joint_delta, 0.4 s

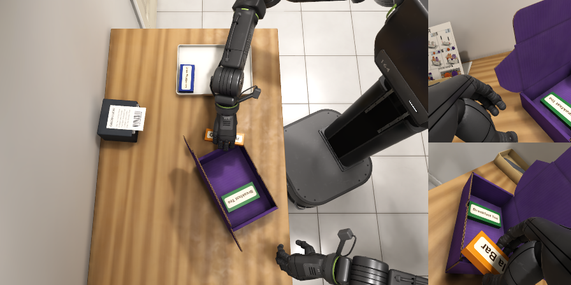R joints 54 46 -69 100 74 -53 -15, 509 -118 113, -1 0 -100, 48 88 -1, 31, tips 13 18 104, 18 63 106, 3 62 105, -10 61 102, -23 58 92. L joints 64 70 -76 112 73 -39 45, 510 221 192, -6 -42 -91, -99 14 0, 32, tips 13 -17 105, 18 -61 105, 3 -62 105, -11 -62 102, -23 -63 92. Torso joints 840. Base. Camera 666 109 1056, -11 -24 -96, -90 43 0

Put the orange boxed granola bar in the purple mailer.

R546288482257651407131485t499511498i500493499m500497500r500498500l500500500 L500501500501500500500499t500500500i500500500m500500500r500500500l500500500 B500500500
